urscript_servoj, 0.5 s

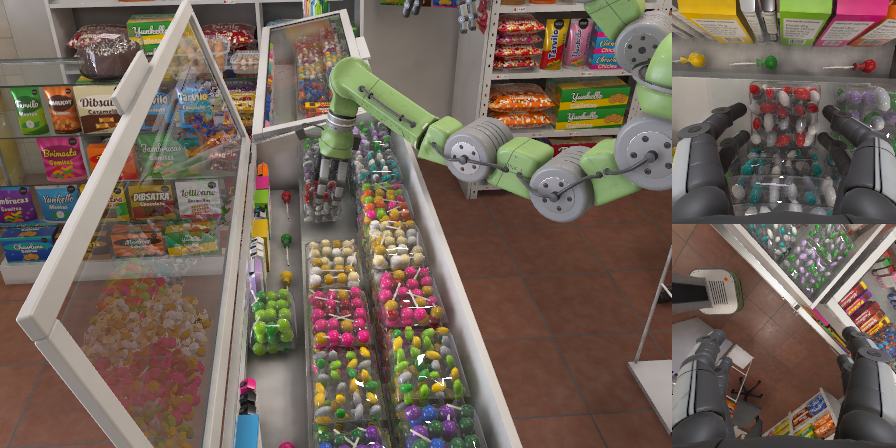R joints -10 98 22 2 108 165 116, 663 -80 437, 5 6 -100, 100 0 5, 126, tips 18 -74 147, 18 74 147, -18 74 147, -18 -74 147. L joints 0 48 33 27 129 122 -88, 722 231 124, 15 15 -98, 71 -70 0, 85, tips 18 51 147, 18 -50 148, -18 -50 147, -18 50 147. Torso joints 817. Camera -126 1151 832, 56 -63 -54, -75 -66 -1
servoj([-0.1802, 1.7147, 0.3780, 0.0391, 1.8782, 2.8832, 2.0263]) # right
rq_move(0) # right
set_thumb([0.018, -0.074, 0.147]) # right
set_index([0.018, 0.074, 0.147]) # right
set_middle([-0.018, 0.074, 0.147]) # right
set_ring([-0.018, -0.074, 0.147]) # right
servoj([-0.0085, 0.8346, 0.5673, 0.4792, 2.2495, 2.1361, -1.5411]) # left
rq_move(83) # left
set_thumb([0.018, 0.051, 0.147]) # left
set_index([0.018, -0.050, 0.148]) # left
set_middle([-0.018, -0.050, 0.147]) # left
set_ring([-0.018, 0.050, 0.147]) # left
set_torso([0.817])

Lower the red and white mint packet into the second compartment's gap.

servoj([-0.1802, 1.7123, 0.3830, 0.0366, 1.8781, 2.8834, 2.0261]) # right
servoj([-0.0100, 0.8232, 0.5482, 0.4936, 2.2650, 2.1084, -1.5206]) # left
rq_move(113) # left
set_thumb([0.018, 0.043, 0.147]) # left
set_index([0.018, -0.034, 0.147]) # left
set_middle([-0.018, -0.034, 0.147]) # left
set_ring([-0.018, 0.033, 0.147]) # left
